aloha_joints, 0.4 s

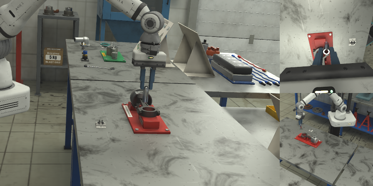R joints 65 36 83 0 61 65, 313 -552 174, 0 0 -100, -76 65 0, 19. Torso joints 531. Base. Camera -865 -1431 584, 76 58 -29, 63 -77 9
[1.142, 0.627, 1.448, -0.002, 1.067, 1.133, 0.17, 0.531, 0.000, 0.000, 0.000]

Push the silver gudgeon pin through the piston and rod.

[0.944, 0.564, 1.527, 0.004, 1.052, 1.328, 0.00, 0.531, 0.000, 0.000, 0.000]
